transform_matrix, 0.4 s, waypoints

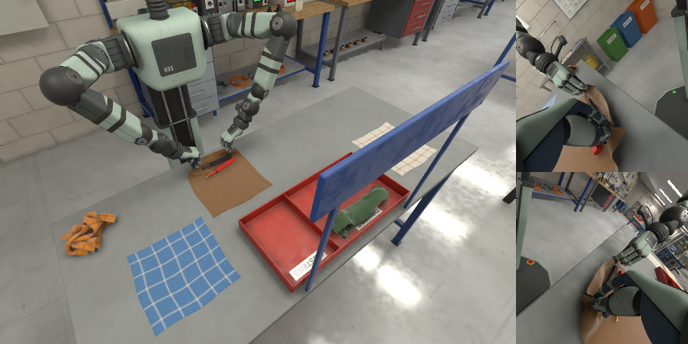R 316 -97 41, -11 -1 -99, 3 100 -1, 0, tips 12 40 104, 17 50 105, 1 42 106, -11 40 102. L 315 77 43, -11 1 -99, -1 100 1, 0, tips 12 -41 103, 17 -51 104, 4 -39 103, -10 -42 102. Base. Camera 1086 -309 770, -57 40 -72, 58 82 -1
right matrix: -0.994 0.033 -0.106 0.316 0.034 0.999 -0.010 -0.097 0.105 -0.013 -0.994 0.041; gripper: 0.000; thumb: 0.012 0.040 0.104; index: 0.017 0.050 0.105; middle: 0.001 0.042 0.106; ring: -0.011 0.040 0.102
left matrix: -0.994 -0.012 -0.110 0.315 -0.013 1.000 0.010 0.077 0.110 0.011 -0.994 0.043; gripper: 0.000; thumb: 0.012 -0.041 0.103; index: 0.017 -0.051 0.104; middle: 0.004 -0.039 0.103; ring: -0.010 -0.042 0.102
base: 0.000 0.000 0.000

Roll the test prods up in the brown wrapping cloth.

right matrix: -0.979 0.031 -0.200 0.334 0.033 0.999 -0.007 -0.097 0.200 -0.013 -0.980 0.045; thumb: 0.016 0.067 0.090; index: 0.017 0.036 0.099; middle: 0.004 0.033 0.101
left matrix: -0.980 -0.011 -0.200 0.333 -0.012 1.000 0.005 0.076 0.200 0.007 -0.980 0.046; thumb: 0.016 -0.064 0.090; index: 0.017 -0.039 0.100; middle: 0.004 -0.035 0.101
